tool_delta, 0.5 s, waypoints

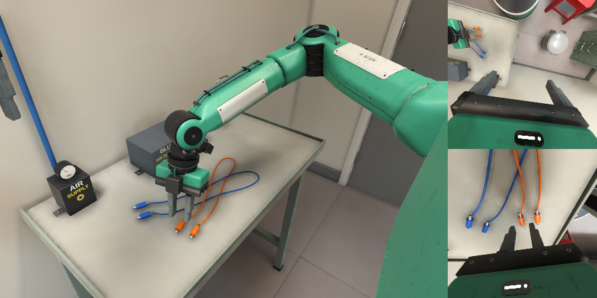R -91 496 463, -8 97 -21, 93 0 -37, 30. L -288 153 256, 0 100 0, -56 0 -83, 110. Base. Camera 544, 1 56 83, 100 -3 0

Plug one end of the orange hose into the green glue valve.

R508499535500500500500 L500500500 B500500500
